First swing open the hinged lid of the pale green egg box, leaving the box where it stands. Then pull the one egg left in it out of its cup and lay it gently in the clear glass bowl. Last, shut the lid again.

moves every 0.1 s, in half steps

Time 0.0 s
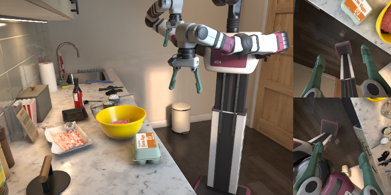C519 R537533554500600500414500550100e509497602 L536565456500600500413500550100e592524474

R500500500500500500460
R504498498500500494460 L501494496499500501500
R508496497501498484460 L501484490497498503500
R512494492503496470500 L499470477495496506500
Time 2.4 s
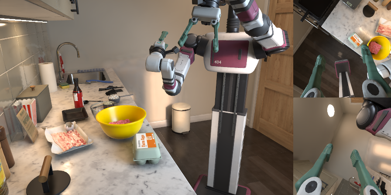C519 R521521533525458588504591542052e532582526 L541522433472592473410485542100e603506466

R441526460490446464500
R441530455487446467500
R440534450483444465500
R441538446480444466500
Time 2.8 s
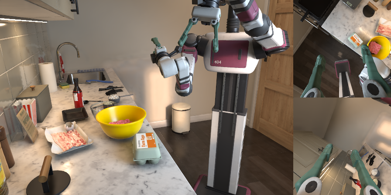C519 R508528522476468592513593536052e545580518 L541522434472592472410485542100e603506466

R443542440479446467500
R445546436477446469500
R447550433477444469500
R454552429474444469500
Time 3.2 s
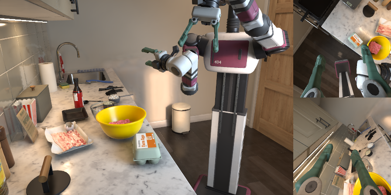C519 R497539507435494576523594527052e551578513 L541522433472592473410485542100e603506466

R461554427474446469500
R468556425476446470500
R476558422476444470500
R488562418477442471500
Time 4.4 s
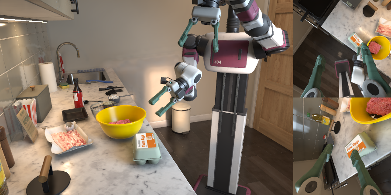C519 R504583455424550458540586531052e553591528 L541522434472592473410485542100e603506466

R552586437484456494500
R546586447484464499500
R533580457487472505500
R521566471491482510500
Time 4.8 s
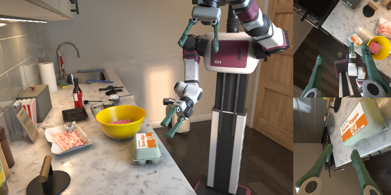C519 R516603441441545433532589532052e559596535 L541522434472592473410485542100e603506466

R508546485493490510500
R498526496498494509500
hold
R496504502
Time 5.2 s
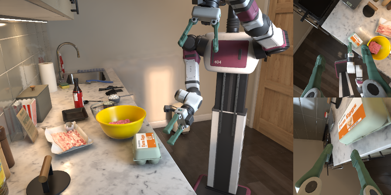C519 R516608440441541430526591531052e560597538 L541522434472592473410485542100e603506466

hold
hold
R494504500
R489512501
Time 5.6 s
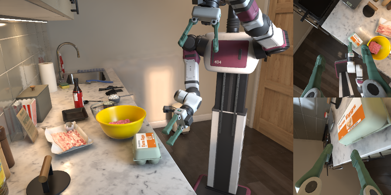C519 R515609440441541430526591531052e560597538 L541522434472592473410485542100e603506466

R480522501500498500500
R475528501
R473522500
R476514500
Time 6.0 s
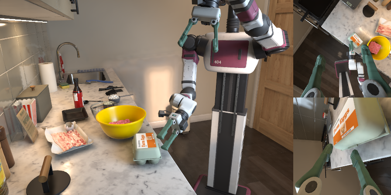C519 R511613440442541430526591531052e554597539 L540522434472592473410485542100e603506466

R483504501
R492496500
R497490500
R497488500
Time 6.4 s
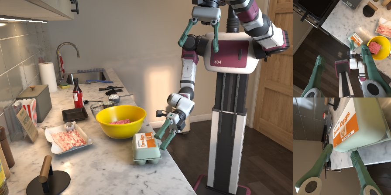C519 R508613440442541429526591531052e552597539 L541522434472592473410485542100e603506466

R497486500
R497484500
R497480500
R496474499
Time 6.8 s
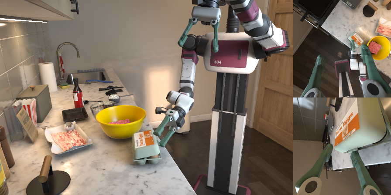C519 R508609440442541430526591531052e551596538 L541522434472592473410485542100e603506466

R493468499497500503500
R487460502493500507500
R480450504486500512500
R472442504480500517500
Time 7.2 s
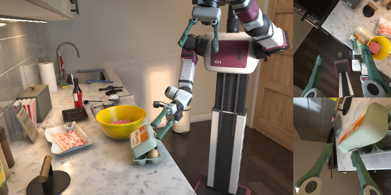C519 R505600440440534427521594526052e549596539 L541522433472592473410485542100e603506466

R458442505476500521500
R446448503474500522500
R439468501478500518500
R438486500484500512500
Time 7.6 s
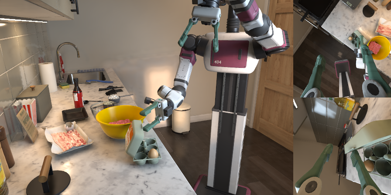C519 R492590440437509423506600507052e541595542 L541522434472592473410485542100e603506466

R445496498490500508500
R452498497
R456492498
R460488499
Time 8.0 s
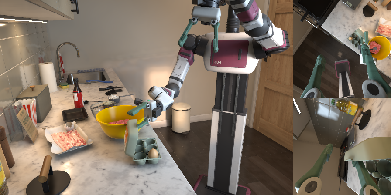C519 R481588440437506423504600505052e532592542 L541522433472592473410485542100e603506466

R460494499
R459502498
R467502497
R482502499
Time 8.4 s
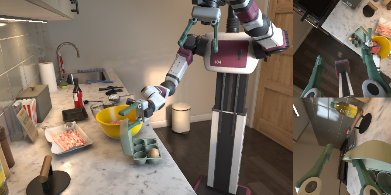C519 R473588439437506423504600505052e526588540 L540522433472592473410485542100e603506466

hold
R500500500
hold
hold
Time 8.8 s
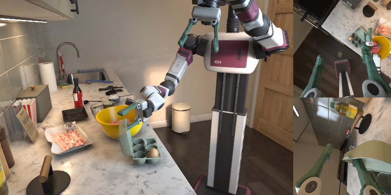C519 R473588439437506423504600505052e525587540 L541522434472592473410485542100e603506466

R510500501
R519498503
R530498503
R537496504
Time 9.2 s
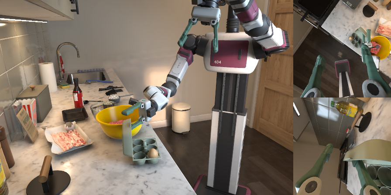C519 R478588439437506423504600505052e528589541 L540522434472592473410485542100e603506466

R531500504
R523506502
R524510500
R533510500499500504500
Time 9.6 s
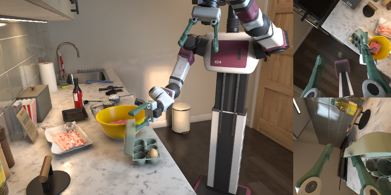C519 R484590440437506423503600505052e533592542 L541522434472592473410485542100e603506466

R542502490492494517500
R547496481489488530500
R550490472489482542500
R548486465491476546500
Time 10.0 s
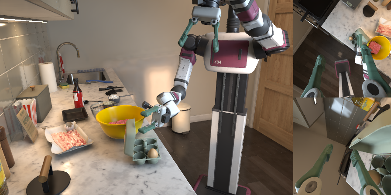C519 R494588435447485417478598496052e541595541 L541522434472592473410485542100e603506466

R541490467498472541500
R535490470503472535500
R531488469507470536500e491490483
R534490466512466540500e490486478
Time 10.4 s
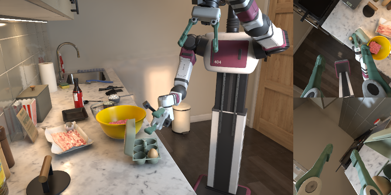C519 R501586429469475408456589491052e541593537 L540522434472592473410485542100e603506466

R538492464520462543500e481482477
R533496470529460543500
R524504476535462542500
R516512482539466541500
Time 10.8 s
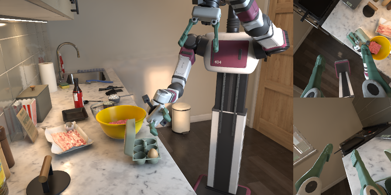C519 R509586422508494400429570490052e536589532 L541522433472592473410485542100e603506466

R511520488543470539500
R507528495547476540500
R501534501549478542500
R493542507549480542500
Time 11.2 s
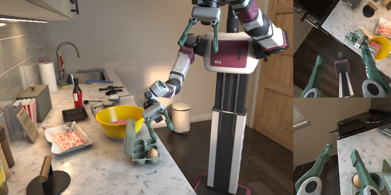C519 R510592421521529407414551496052e531581525 L540522434472592473410485542100e603506466

R488546513547482543500
R484548518547484543500
R481548521547486543500
R477546522546488542500
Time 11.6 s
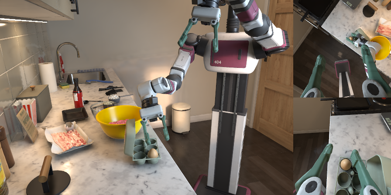C519 R506602425516565426402521498052e531573517 L540522434472592472410485542100e603506466

R478538521541490538500
R484526515530492527500
R492514509516496515500
R496506504507500507500
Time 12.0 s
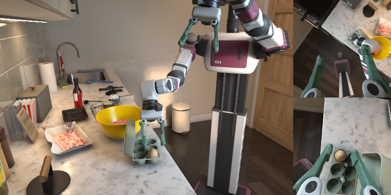C519 R502608428504583444400501494052e533567511 L541522433472592473410485542100e603506466

hold
hold
hold
R499514501499502501500
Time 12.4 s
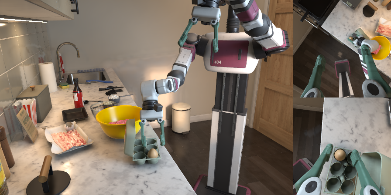C519 R502609428503583444400500495052e534566511 L541522434472592473410485542100e603506466

R496530504497506500500
R497536506499506499500
R499532501
R500526500
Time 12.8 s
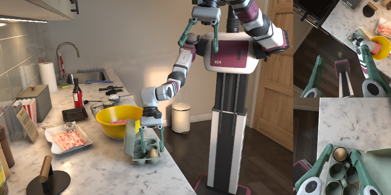C519 R501616429502583444400500498052e534568512 L541522434472592473410485542100e603506466

R500516500
hold
hold
R501500501500502500479
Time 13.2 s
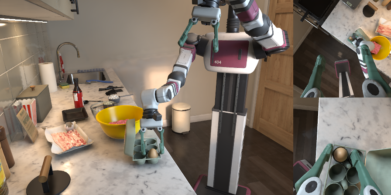C519 R501618429501583444400500498052e534568511 L541522433472592473410485542100e603506466

hold
R500500500
hold
hold
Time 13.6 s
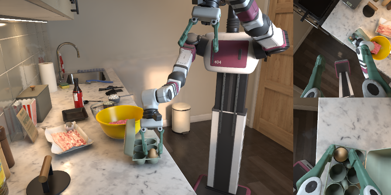C519 R501618429501583444400500498038e535568511 L541522434472592473410485542100e603506466

hold
hold
hold
R500498500500500500497
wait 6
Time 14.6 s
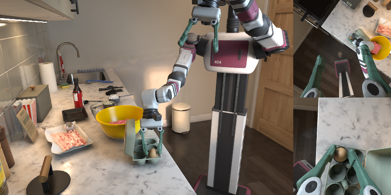C519 R501618429501583444400500498034e535568511 L541522434472592473410485542100e603506466

R501492501
R501484501
R501474501
R500462500
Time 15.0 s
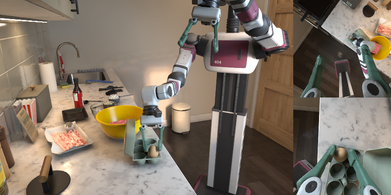C519 R501613429501583444400500498034e534569512 L541522433472592473410485542100e603506466

R500444503
R499428507501500499500
R494416524507502490500
R486408542510506480500
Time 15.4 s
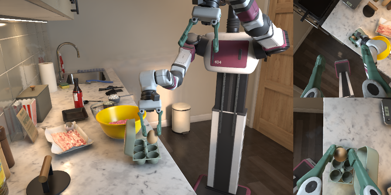C519 R500597433504584446400505500034e531567512 L541522433472592473410485542100e603506466

R477410555512508478500
R466420567513508480500
R454436574513510482500
R444448579512512487500
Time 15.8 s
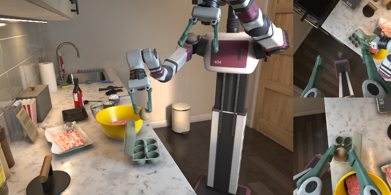C519 R492581448512588453402518509034e519561517 L541522434472592473410485542100e603506466

R436466582511514491500
R429482584511516494500
R426496584513518495500
R425506586511518497500
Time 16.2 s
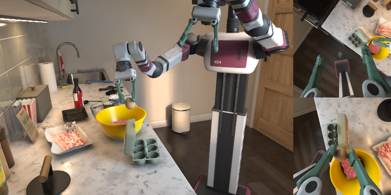C519 R476578466510591459405521523034e507558528 L541522434472592473410485542100e603506466

R426510587511520499500
R431514588513520501500
R432518590513520501500
R434520591511520502500
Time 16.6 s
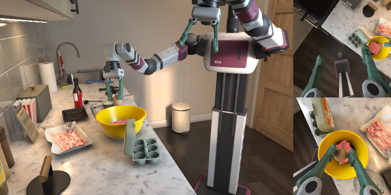C519 R460581486504594467410518539034e500556541 L541522434472592473410485542100e603506466

R436522591513522504500
R438524592513522504500
R439524593513522504500
R442526593513522504500
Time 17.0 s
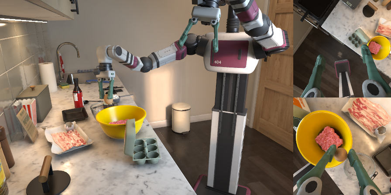C519 R448586503498597474416512553034e496555552 L541522434472592473410485542100e603506466

R445530593513524506500
R448534593513524506500
R452536586512524505500
R460534574509522505500
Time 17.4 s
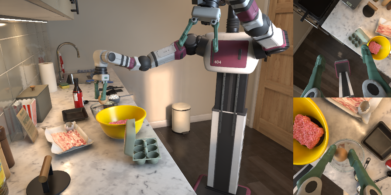C519 R435594526490598485429503570034e494555560 L540522434472592473410485542100e603506466

R471526552506516505500
R486520530504510504500
R494510513
R500502503501502501500
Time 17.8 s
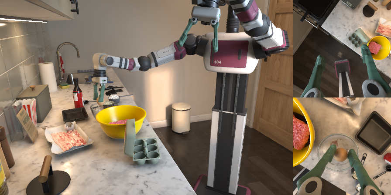C519 R431598532487598488433500574034e494556563 L540522434472592473410485542100e603506466

R501498499
hold
R501500499
R501512499
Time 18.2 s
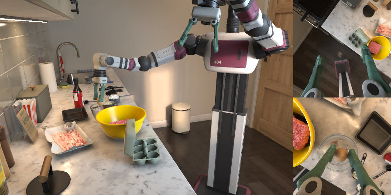C519 R431598531486598489433499575034e494556563 L541522434472592473410485542100e603506466

R500526500
R501544499
R501556499499500499500
R501556499
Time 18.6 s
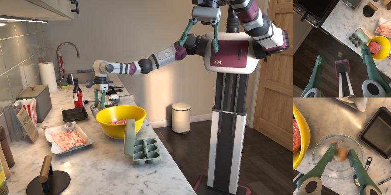C519 R431609531487598488433501575034e496559561 L541522434472592473410485542100e603506466

R501548499500502500500
R503540500
R501530501
R500520500
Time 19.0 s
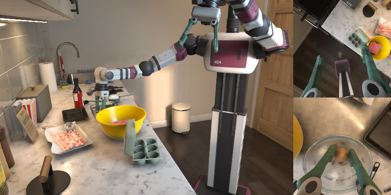C519 R432617531487598488434501575034e497562559 L540522434472592473410485542100e603506466

R500512500
R500510500
R500508500500500500518
hold
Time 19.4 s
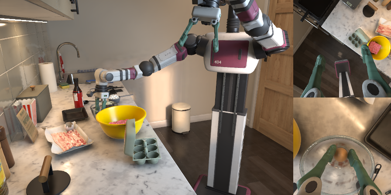C519 R431619531487598488434500575034e497562557 L541522434472592473410485542100e603506466

hold
hold
hold
hold
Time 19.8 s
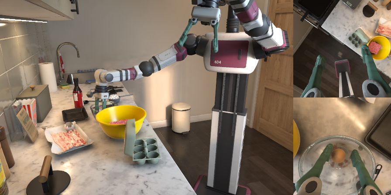C519 R431619531487598488434500575052e497562557 L540522434472592473410485542100e603506466

hold
hold
hold
hold
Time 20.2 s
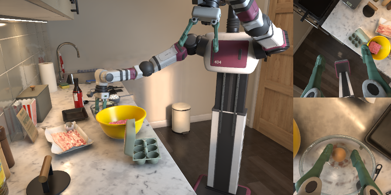C519 R431619531487598488434500575052e497562557 L541522434472592473410485542100e603506466

hold
hold
hold
R501490501
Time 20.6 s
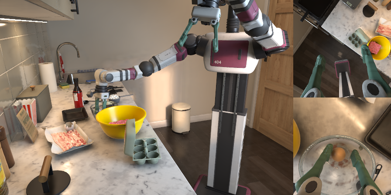C519 R431619531487598488434501575052e497562557 L540522434472592473410485542100e603506466

R501478501
R500460500
R500442497
R503428476
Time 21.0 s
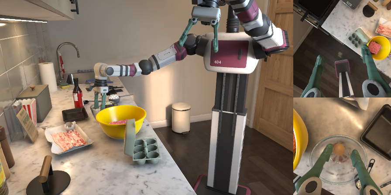C519 R431609530487598488434500575052e496561560 L540522434472592473410485542100e603506466

R506424452497500500500
R511432426496500499500
R518446409494500500500
R523458397493500502500
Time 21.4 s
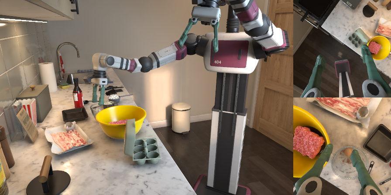C519 R435595513486598484434503575052e496555551 L541522434472592472410485542100e603506466

R528468395493500502500
R530476395494500503500
R533480395493498505500
R536482395493498507500
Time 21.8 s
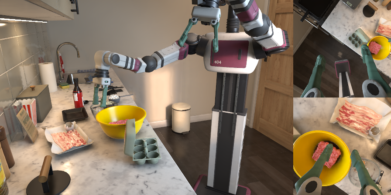C519 R442590490484597479433505574052e501552535 L541522434472592472410485542100e603506466

R539484395492498509500
R542486395491498510500
R543488396489498512500
R546490396491498513500
